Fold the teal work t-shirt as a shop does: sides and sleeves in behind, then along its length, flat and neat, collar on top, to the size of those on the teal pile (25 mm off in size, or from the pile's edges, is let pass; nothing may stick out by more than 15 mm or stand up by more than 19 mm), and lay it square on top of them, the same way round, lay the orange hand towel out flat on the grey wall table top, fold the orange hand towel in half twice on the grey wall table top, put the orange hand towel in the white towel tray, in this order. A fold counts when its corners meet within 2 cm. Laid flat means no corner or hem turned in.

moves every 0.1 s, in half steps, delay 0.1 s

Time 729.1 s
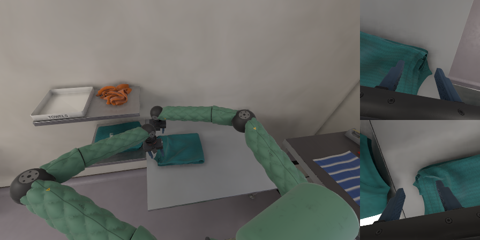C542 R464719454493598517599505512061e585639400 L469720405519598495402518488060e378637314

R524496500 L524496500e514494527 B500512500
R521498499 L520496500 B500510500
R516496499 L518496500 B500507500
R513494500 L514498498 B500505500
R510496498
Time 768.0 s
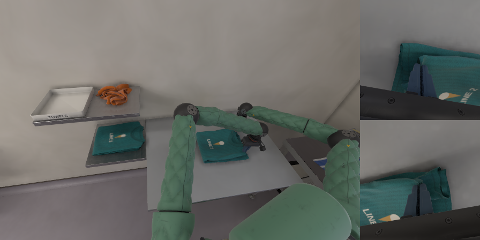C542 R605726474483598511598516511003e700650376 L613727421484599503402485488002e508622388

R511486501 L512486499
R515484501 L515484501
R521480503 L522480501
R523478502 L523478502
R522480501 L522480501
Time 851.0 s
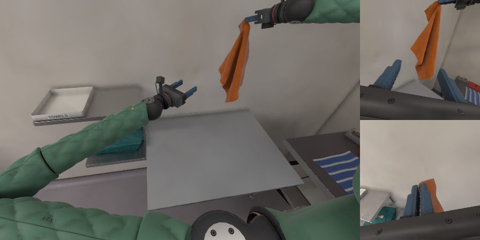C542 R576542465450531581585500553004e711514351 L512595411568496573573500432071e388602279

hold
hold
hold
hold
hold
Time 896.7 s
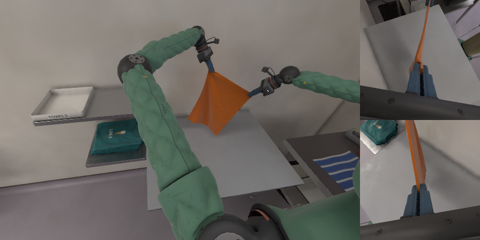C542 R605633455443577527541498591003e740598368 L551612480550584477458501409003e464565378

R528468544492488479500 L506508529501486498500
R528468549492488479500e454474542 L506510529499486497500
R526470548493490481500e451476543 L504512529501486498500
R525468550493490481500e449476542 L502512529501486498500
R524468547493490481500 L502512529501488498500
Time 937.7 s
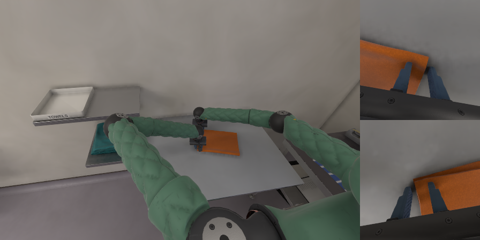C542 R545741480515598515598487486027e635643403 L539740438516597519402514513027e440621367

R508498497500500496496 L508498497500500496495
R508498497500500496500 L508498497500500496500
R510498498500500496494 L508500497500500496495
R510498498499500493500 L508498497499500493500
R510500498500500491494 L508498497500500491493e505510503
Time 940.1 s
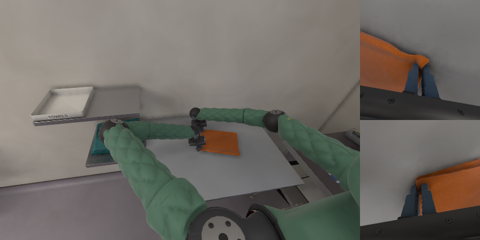C542 R548740480532594513594469487009e627641402 L542740438534593517406532513008e436625363

hold
L502500496
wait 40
R508492497 L504490495499500502500
R512482497501500503500 L509482495
R521470497500500504500 L518470495500500504500
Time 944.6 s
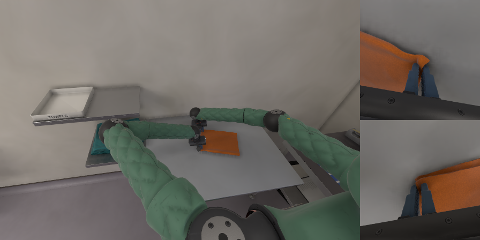C542 R549739480532594513595470487007e629640403 L543738437533593517406531513005e436624363

R525464494499500506500 L525464494501500507500
R530458497501500507495 L529458494501500507500e523482522
R529460496503500508500 L530460492501500507500e527478526
R531462495501500507500 L529462494500500509490e526482524
R529466494501500507500 L530466492500500509500e530486525
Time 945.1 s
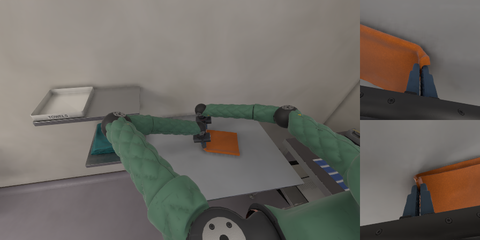C542 R556730479526596514596476487005e643635405 L550729436527595518404525513004e439617367

R526468497501500507500 L525470494501500507500e526490521
R520480496 L518480495
R512486499 L511488496
hold
hold
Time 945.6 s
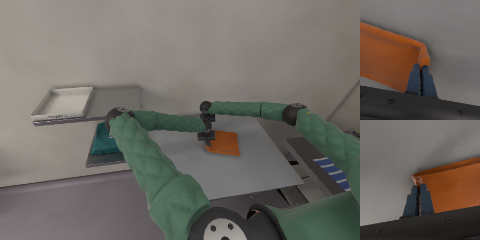C542 R560725479523596514597479487005e650633405 L553725436524595519403522513004e442615369

hold
R508494497501500503500 L506494496499500502500
R515490496 L513490495500500504500
R521486497500500504500 L520486496
R524484496500500504500 L525484494500500504500
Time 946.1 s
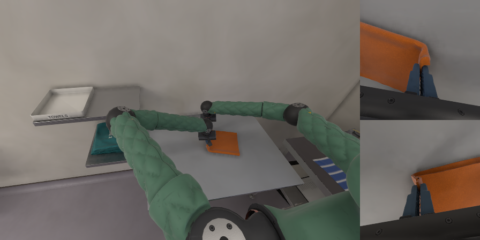C542 R562724478521597514597480487005e653632405 L555724436523596519403520513004e444614371

R529482494501500507500 L528482493501500507500
R532478493501500507500 L533478491500500509500
R537476496501500507500 L535476492500500509500
R536476495501500507500 L537476493501500507500e539492525
R537476493501500507500 L537476493501500507500e541490526
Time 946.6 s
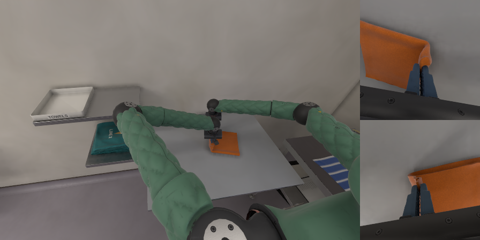C542 R570719477516598515598486487005e665630404 L563719434517597520402514514004e450611375

R536476495501500507500 L534476494501500507500e543488527
R537478493501500507500e534500494 L537476493501500507500
R536474495501500507500 L537474493501500507500
R536474495501500507500 L535474492501500507500
R532478493501500507500 L533480491499500506500
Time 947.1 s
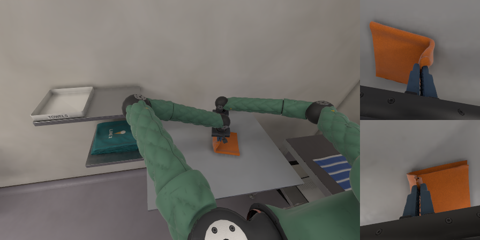C542 R579714476510598516599492487005e678627402 L572713433511597521401508514004e459605381

R529480494501500507500 L528480493499500506500
R524482496 L523482493500500504500
R518486495501500503500 L518484495501500503500
R511488496501500503500 L513488495501500503500
hold
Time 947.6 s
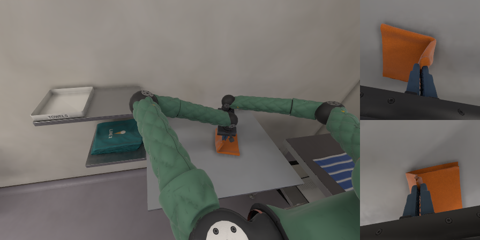C542 R585710475506598516599496487005e686625400 L578710432507598521401505514004e465603384

R501496498
hold
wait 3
R502492496 L502492496
R506488496501500503500 L506488496501500503500
R512486497500500504500 L515486496500500504500
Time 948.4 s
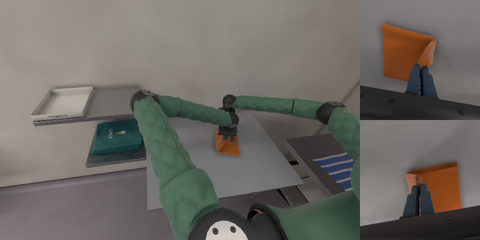C542 R586710475506599516599497487005e688625399 L579709432507598521401504514004e466603384

R521488497502500505500 L522488495499500506500
R531496495501500507500 L529494494501500507500
R534502494501500507500 L534502494501498507500e550504521
R534508494501500507500 L537508493501498507500
R534512494501500507500 L534512494501500507500
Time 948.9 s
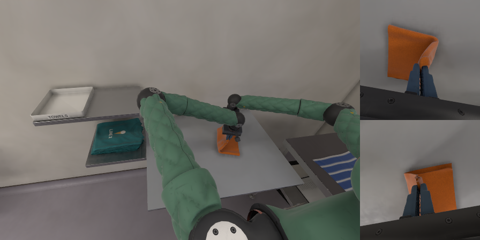C542 R593709474500599517599502487005e697626396 L586708432502598521401499513004e476601388

R534514494501502507500 L530516492501500507500
R529516494502500505500e514514489 L528518491502500505500
R528518493502500505500e511514490 L528518493502500505500
R525522494502500505500 L527520495500500504500
R526528492500500504500 L526526492500500504500
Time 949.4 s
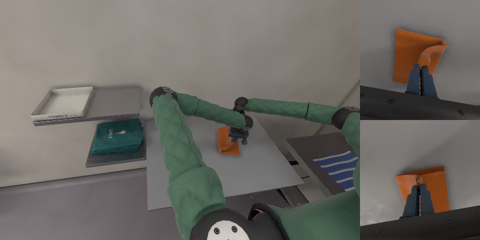C542 R601714473495598518599508486005e705628391 L595713431496597522401493513004e487604392

R524524496502500505500 L525526494502500505500
R522526495501500507500 L522528495501500507500
R520528494501500507500 L520528494501500507500
R518530495501500507500 L518530495501500507500
R515530496501500507500 L516530494502500505500e541524506
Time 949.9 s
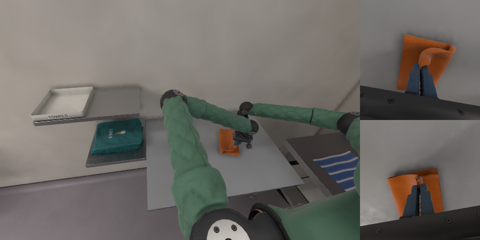C542 R608722472490598518598513486005e710633387 L601721430491597523402487513004e497610394

R512528494502500505500 L512528494500500504500
R509520495502500505500 L509520495500500504500
R506516496 L506516496
R504512497 L504510497
hold
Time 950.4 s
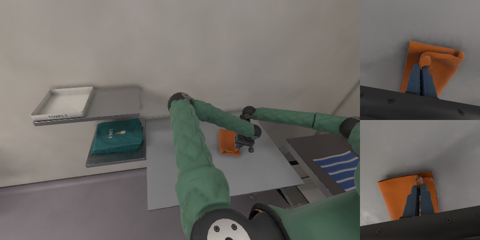C542 R611729472485597519598517487005e712637385 L604728430487596523402484513003e502613394

R499498497 L499500497
hold
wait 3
R497496496 L497496496
R495496497 L495496496
R495496497
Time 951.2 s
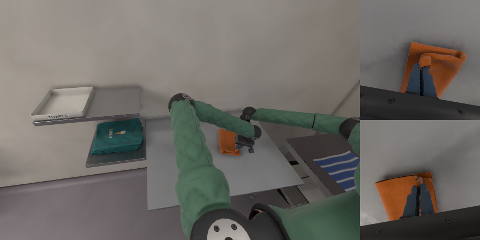C542 R611730472486597519598517487005e712637385 L604729429487596523402484513003e502613394

hold
hold
R497500496 L499500497501500503500
R497502496501500503500 L497504496
R497506496 L496506498
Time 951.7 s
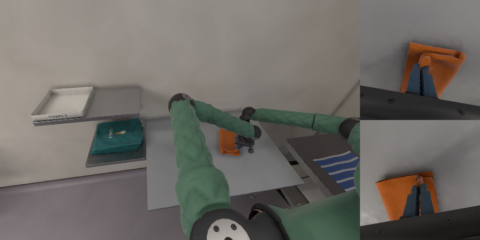C542 R610730472485597519598518487005e712637384 L604729429486596524402483513003e503614395

R497508496501500503500 L496510498501500503500
R495512497501500503500 L496512498
R495514497501500503500 L495516497501500503500
R495514496501500503500 L494514499501500503500
R495512496501500503500e484510506 L496510498
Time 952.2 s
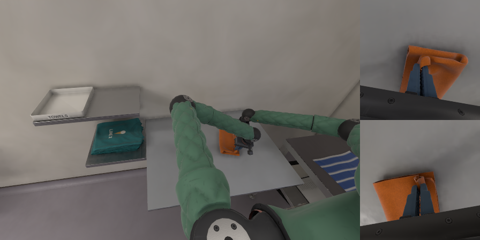C542 R609734471483597520597520487005e712640384 L603733429484596524403481513003e504616394

R497508496 L496506498
R498504499 L496504498499500502500
hold
L499500497
R499498497
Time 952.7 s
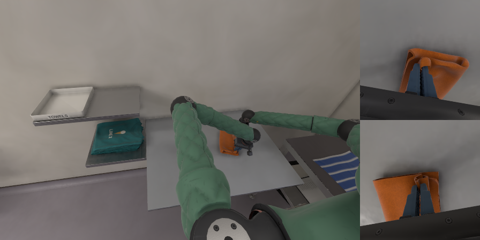C542 R609735471482596520597521487005e711639384 L603735429483596524403480513003e505617394

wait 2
R499498497499500502500
R502498496 L499498497502500501500
R505498498501500503500 L502498496501500503500
R510498498503500504500 L504496495500500504500
R512498497502500505500 L506496496500500504500
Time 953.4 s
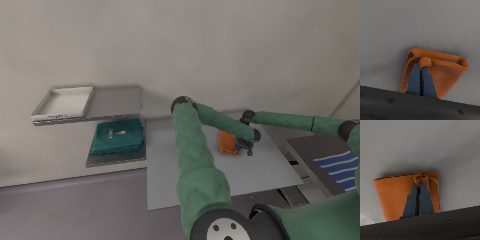C542 R610735471480596520597522487005e713640383 L604735429482595524403479513003e507617395

R515498496500502504500 L509496495502500505500e530502503
R515496496500500504500 L509496495502500505500
R513496495502500505500 L508494497502500505500
R511498496 L504494500500498504500
R506498496501500503500 L504496497500500504500
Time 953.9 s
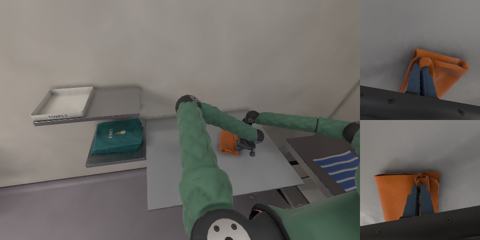C542 R614735471476595521595527487005e717640380 L606734429478594525404474513003e512616395

hold
hold
hold
R499494497501500503500 L496492498501500503500
R499490497501500507500 L498490499501500507500
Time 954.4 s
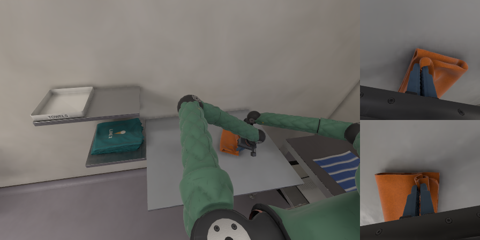C542 R615735471474594521595529487005e718640379 L606734429476594525405472513003e513616395

R499486497501500512500 L499486497501498512500
R499484497502500514500 L500486496502498514500
R501484498502500519500 L502484496502500519500
R501484498503500521500 L502486496503500521500
R504486497504500524500 L504488497504500524500
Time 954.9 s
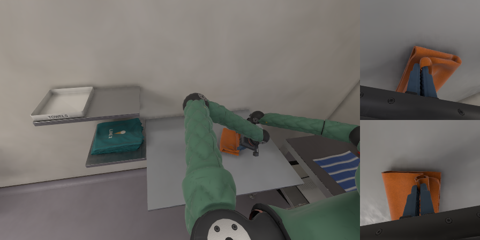C542 R615732471462590522590542488005e723642375 L607731429463589526410459512003e522613396

R506490496504500524500 L504490497504500524500
R506492496503500521500 L505490498503500521500
R506494496502500519500 L505492498502500519500e545524495
R504492497502500514500 L504494497502500514500e531534495
R502494496502500510500 L502496496502500510500e516536494
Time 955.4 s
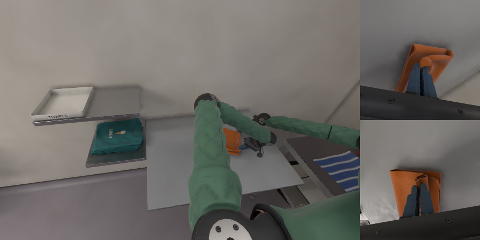C542 R617731470446581524581557489005e729646369 L608730429448580528418443511003e532615395

hold
hold
R499498497
hold
hold
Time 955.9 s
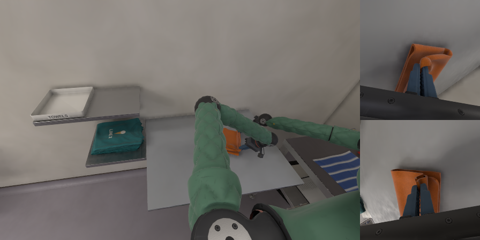C542 R617731470445580525580559489005e729646368 L609730429446579529419442510003e533617395

hold
R497496496500500500508 L499496497500500500509
hold
R500496496500500500510 L499496497500500500510
R502496496500500500503 L499496497500500500504
R504496497 L502496496
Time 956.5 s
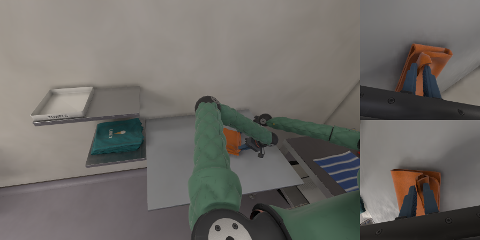C542 R618731470445580525580559489015e730646368 L609730429446579529419442511013e533617395

R504496497 L504496497
R504496497500500500512 L504496497500500500513
R502496496
R502498496500500500512 L499496497500500500510
L499496497
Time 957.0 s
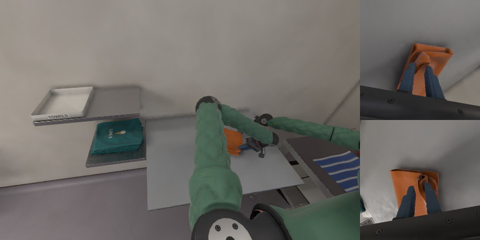C542 R619731470445580524580559489023e730646367 L610729428446579529420442511022e533617395

R502496496
L499496497
R499496497 L499496497
hold
hold
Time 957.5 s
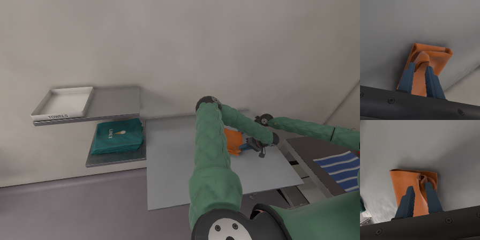C542 R619731470445580524580559489022e730646367 L610729428446579529420442511022e534617395

L499496497
R499492497499502497500 L499492497501500498500
R499486497500502496500 L499486497501500494500
R499480497500502491500 L499478497500502491500
R499478497498502486497 L499472497497504488497
R496476498496504480500 L499472497496504480500
R495480496497506474493 L494476499497504474495
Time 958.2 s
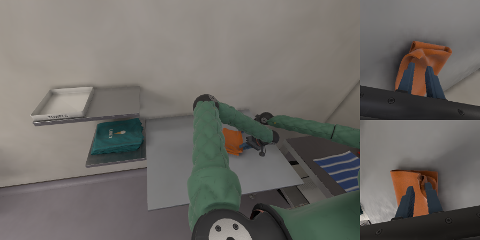C542 R620728470451584524584553487022e729642370 L610725428453583529416448513019e526614396

R495488497496506471500e462476542 L495486497496506471500e438504500
R494496499493506468496 L493496497494508471496e437510497
R492500503493506468500 L488500497493508468500e432520494
R489500504493506468500 L483502499493506468497e425524491
R485500504492506470500 L476502500492506470500
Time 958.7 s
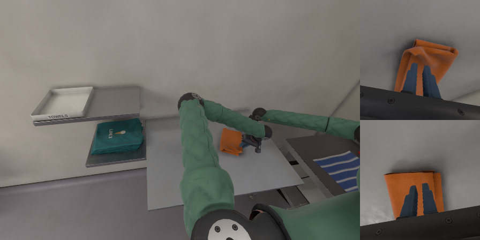C542 R618726471476595522594528480011e721635379 L608723428478594526406473520007e506614395

R482498505492506470496 L472500498493508468500
R480500504493506468500 L467500500493508468500
R480498506495506469495 L468502498494506471492
R480498506495506473500 L470502499494504475500
R484500506494506480500 L477500498494504480500
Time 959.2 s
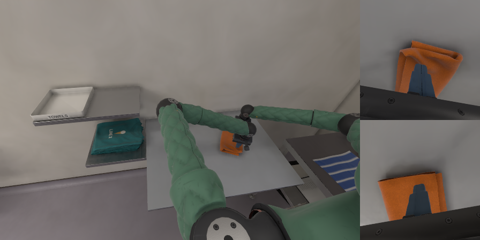C542 R614727473504599516596500473000e705632390 L601724429506598520404500527000e483620389

R488500503496504485500 L483500499496504485500
R491498500499502488500 L487500498499502488500
L495498497
R498496499499500497500 Le502502501
hold
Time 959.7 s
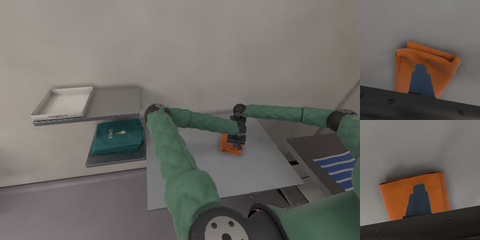C542 R612728474514598513595490471000e699632393 L598725429516597518405511528000e476622387

hold
R503498495 L504498497
R508498493 L510498498499500502500
R516498490501500503500 L521498499
R522498486 L529496498499502502500
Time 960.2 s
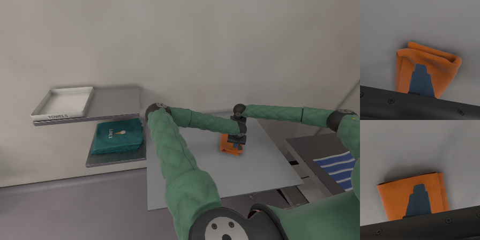C542 R613728473515598513595490471000e701632392 L599725429516597518405510528000e479622388

R531500481500500504500 L539498496498502504500
R534500480500500504500 L543498498499500506500
R537502482500500504500 L547498498499500506500e561506516
R534502480501500507500 L547498500499500506500e564506515
R534504480501500507500 L544500501499500506500e565510513
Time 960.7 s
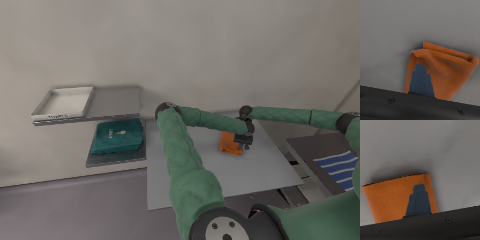C542 R621729469510599513596494471000e711632387 L611725429512598516404507529000e492622391

R532510480499500506500 L545506499499500506500e564514510
R530516483499500506500 L538516500499500506500
R523522484499500506500 L530528501499500506500
R515526487498500504500 L518538500
R503528493496500503500 L507542499499500502500
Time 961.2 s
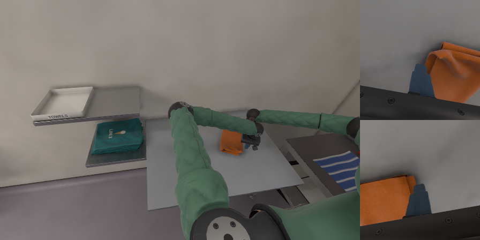C542 R629734465504599513596499471000e718634381 L621730430506599515404501529000e505626393

R498526495 L498540499499500502500
R497520496 L497532501499500502500
R499514497e482510509 L496524498e521522497
R499508497 L497514496
L498504499
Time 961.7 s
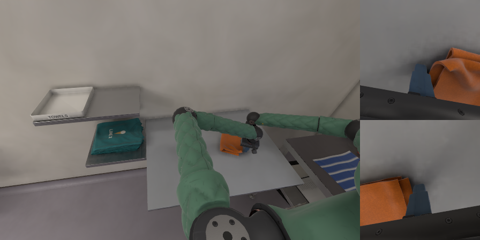C542 R630740465504599511596500471000e717636382 L621739430505599514404500529000e507631392

hold
hold
hold
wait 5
R497498496 L496500498
R495500497 L495500497
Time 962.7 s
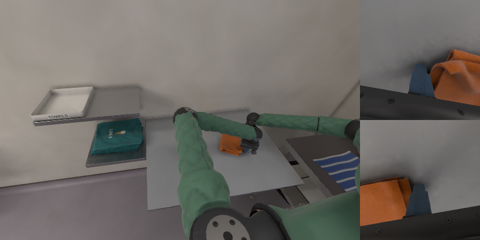C542 R630741464504599512596500471000e717636382 L621740431505599514404500529000e507631392

L492500498
R494498499 L492500498
R494496499 L489500499
R491496500 L489498499
R491496500 L487496500
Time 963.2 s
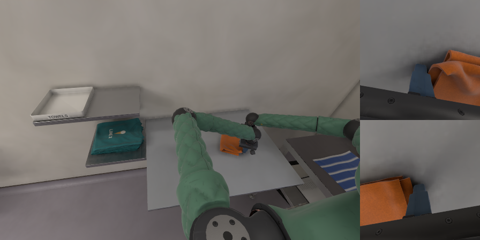C542 R628741465504599512596500471000e716637382 L619741431505599514404500529000e506632392

R492496498 L488496501
R494496499 L488496501
R493496501 L489496499
R491496500 L489496499
R492496498 L489498499
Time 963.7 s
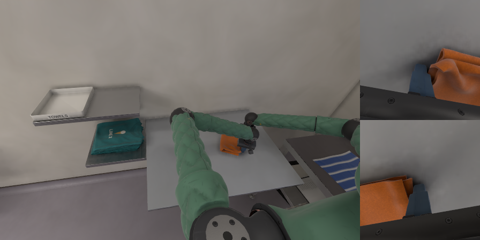C542 R627741465504599512596500471000e714637383 L616741432505599514404500529000e503631392

R494496499 L492498498
L494496499
R496496498 L496496498
L496496498
hold
hold
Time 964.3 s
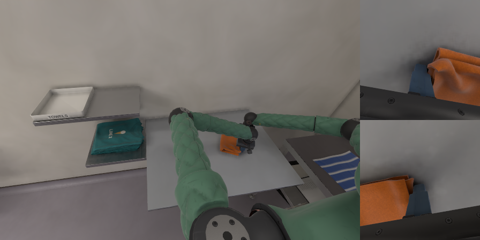C542 R626741466504599512596500471000e714637383 L615741432505599514404500529000e502631392

hold
R500496496499500502500 L502496496
R504496495 L507496494499500502500
R509492495501500503500 L512492493501500503500
R511486496502500505510 L513486491502500505510
R512480499503500508508 L512480488502500505508e532492506
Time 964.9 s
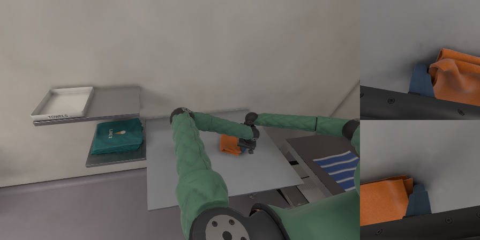C542 R627740465501599512596503471000e716637382 L617740431503599515404498529003e505631392

R512476499504500511514 L513474486501500507511
R507472499504500511500 L510470487503500508500
R507472499503500508512 L507468490503500508512
R502474501503500508500 L502472492
R500478500501500507500 L500476491500500504500
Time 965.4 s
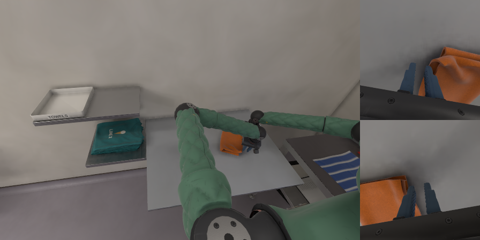C542 R630734466492599515595512471018e722635378 L620733429497599517405492529018e509625394

R501484498500500504500 L499482493
R501488498501500503500 L501484494501500503500
L499490497
R499494497500500500503 L499494497500500500503
hold
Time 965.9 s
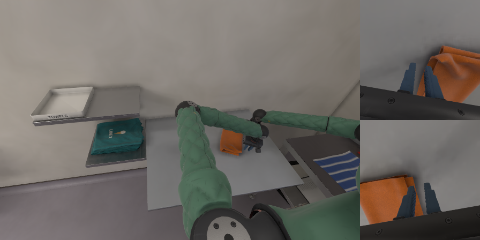C542 R630732466490598515595514471018e724635377 L620731428495598517405490529018e510623394

hold
hold
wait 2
R496496498502500501500 L497496501502500501500
R493496501501500503500 L495496506501500503500
R490496502502500505500 L493496510502500505503
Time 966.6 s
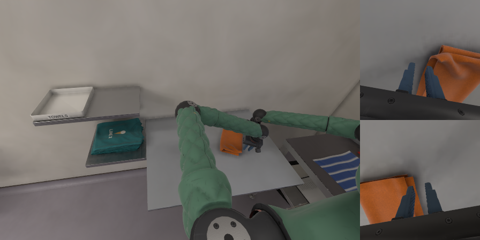C542 R630732466489598515595515471021e724635377 L620731429494598517405489529021e510623394

R488496503502500505504 L490498513502500505506
R486498502503500508500 L488498516503500508500e522500501
R483498503504500511506 L485496522504500511506e530496503
R483500503505500513500 L487496523505500513500
R482500505504500515500 L485500522504500515503
